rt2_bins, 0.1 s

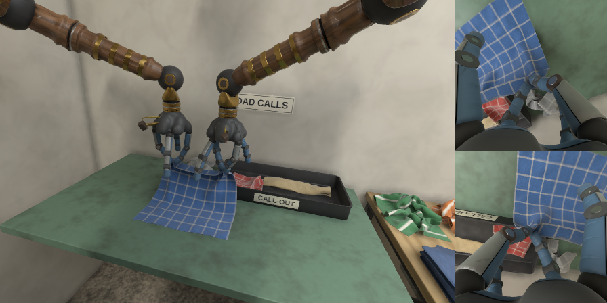R 650 -19 147, 0 0 -100, 55 83 0, 0, tips 0 -9 180, 115 0 177, 1 10 181, -116 0 177. L 648 177 146, 0 0 -100, -31 95 0, 0, tips 0 9 179, 116 0 177, 0 -11 179, -116 0 177. Base. Camera -42 -196 485, 90 22 -36, 26 -96 6

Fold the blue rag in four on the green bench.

0 127 127 125 128 128 128 255 128 128 128 128 128 128 128 128 128 128 128 128 127 128 125 128 128 128 255 128 128 128 128 128 128 128 128 128 128 128 128 128 128 128
